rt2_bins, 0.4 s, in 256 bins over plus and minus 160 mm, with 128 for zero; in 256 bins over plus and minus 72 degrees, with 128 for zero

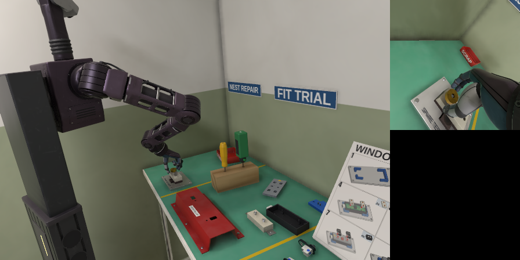R 389 -70 54, 0 0 -100, 98 -18 0, 39, tips 13 14 105, 20 65 106, 5 65 106, -8 34 55, -18 33 50. Base. Camera -312 -929 549, 68 67 -28, 67 -73 -11

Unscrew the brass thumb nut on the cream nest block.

0 128 128 128 128 128 128 207 128 139 128 128 118 128 128 118 128 128 128 128 128 128 128 128 128 128
